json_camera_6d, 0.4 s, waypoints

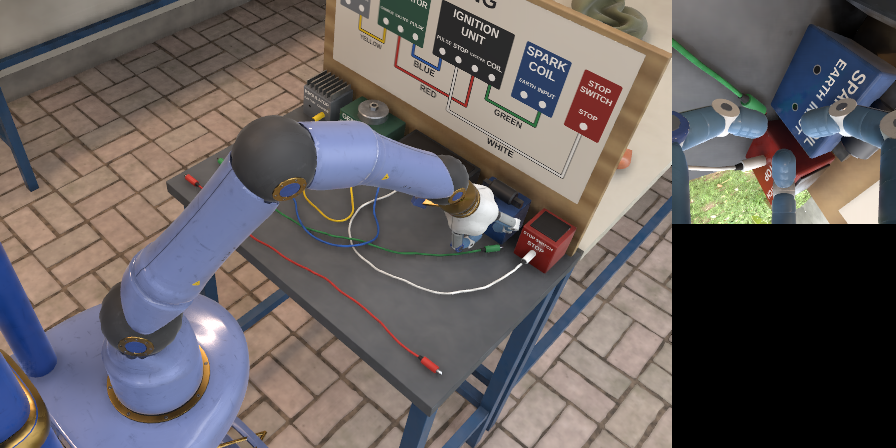R 272 4 1182, 45 28 85, 65 -75 -10, 28, tips 0 -22 133, 19 11 133, -19 11 133. Base. Camera 910, 5 -68 -73
{"arm": {"position": [0.272, 0.004, 1.182], "rotation": [-0.613, -0.595, 0.520, 0.649, -0.754, -0.098], "gripper": 0.028, "thumb": [0.000, -0.022, 0.133], "index": [0.019, 0.011, 0.133], "middle": [-0.019, 0.011, 0.133]}, "base": [0.000, 0.000, 0.000]}

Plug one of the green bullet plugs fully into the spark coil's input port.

{"arm": {"position": [0.271, 0.004, 1.182], "rotation": [-0.613, -0.593, 0.522, 0.648, -0.755, -0.098], "gripper": 0.023, "thumb": [0.000, -0.013, 0.139], "index": [0.020, 0.011, 0.133], "middle": [-0.019, 0.011, 0.133]}, "base": [0.000, 0.000, 0.000]}
